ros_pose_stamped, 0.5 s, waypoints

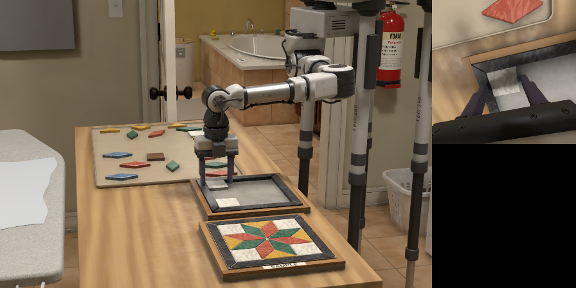R 709 311 37, -1 0 -100, -97 23 1, 63. Base. Camera 1436 1832 655, -41 -86 -29, -90 43 0
pose: {position: {x: 0.7094, y: 0.3112, z: 0.0366}, orientation: {x: 0.619, y: -0.786, z: 0.000, w: 0.004}}
gripper: {position: 0.0633}
base: {forward: 0.0000, left: 0.0000, turn_left: 0.000}

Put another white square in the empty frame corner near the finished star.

pose: {position: {x: 0.7069, y: 0.3024, z: 0.0495}, orientation: {x: 0.619, y: -0.786, z: 0.000, w: 0.004}}
gripper: {position: 0.0602}
